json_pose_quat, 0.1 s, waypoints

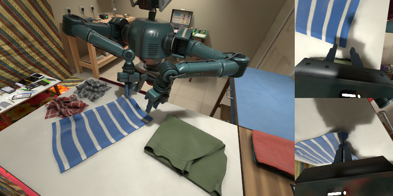R 358 25 805, 36 15 -92, -77 61 -19, 5. L 429 194 835, 0 -22 -98, -94 34 -7, 41. Base. Camera 889 336 1275, -73 -27 -62, -40 91 7
{"right": {"position": [0.358, 0.025, 0.805], "rotation": [0.197, -0.441, 0.876, -0.012], "gripper": 0.005}, "left": {"position": [0.429, 0.194, 0.835], "rotation": [0.064, 0.569, -0.815, 0.088], "gripper": 0.041}, "base": [0.000, 0.000, 0.000]}

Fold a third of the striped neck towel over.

{"right": {"position": [0.358, 0.025, 0.804]}, "left": {"position": [0.426, 0.176, 0.795], "rotation": [0.056, 0.586, -0.804, 0.083]}, "base": [0.000, 0.000, -0.001]}
